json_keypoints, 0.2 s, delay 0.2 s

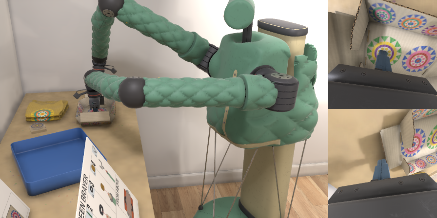R 539 -651 50, 19 20 -96, 30 92 25, 0. L 615 -422 14, 0 0 -100, -31 -95 0, 0. Base. Camera 1042 1259 825, -39 -82 -41, -90 43 0
{"right": {"points": [516.4, -675.3, 165.8, 536.3, -660.7, 48.0, 542.2, -642.2, 53.0]}, "left": {"points": [615.2, -422.3, 133.9, 612.4, -431.6, 13.9, 618.5, -412.6, 13.9]}, "base": [0.0, 0.0, 0.000]}

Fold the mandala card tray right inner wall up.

{"right": {"points": [539.7, -656.2, 140.7, 539.0, -658.4, 20.1, 546.7, -634.7, 22.2]}, "left": {"points": [615.0, -422.4, 129.0, 612.1, -432.0, 9.0, 618.2, -412.9, 9.0]}, "base": [-0.1, -0.1, -0.001]}
